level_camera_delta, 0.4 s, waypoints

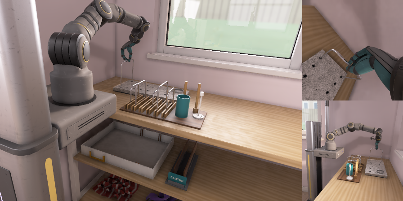R -122 218 1175, 14 99 3, -91 11 39, 2, tips 13 31 104, 18 45 102, 3 46 101. Base. Camera 388, 2 37 93, 100 -6 0

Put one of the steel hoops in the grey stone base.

R500503500500500500498t500505499i500497499m500498499
